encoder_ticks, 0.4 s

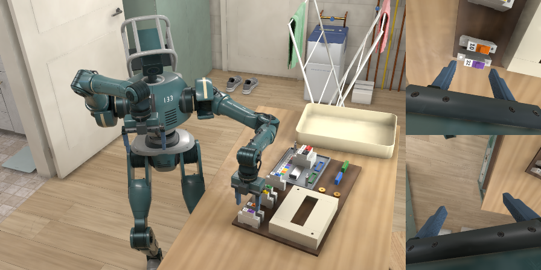R joints 136 1 -118 57 -39 97 -133, 485 -12 347, 0 0 -100, 0 100 0, 110. L joints 81 47 -70 76 80 -102 -8, 546 327 109, 0 0 -100, 57 82 0, 64. Torso joints 352. Base. Camera 1746 150 1173, -85 2 -53, 6 100 -5
3590,2065,706,2696,1601,3155,535,110,2971,2579,1256,2907,2963,889,1956,64,352,0,0,2048

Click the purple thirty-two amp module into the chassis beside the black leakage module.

3590,2065,706,2696,1601,3155,536,110,2937,2581,1252,2908,2949,924,1953,64,352,0,0,2048
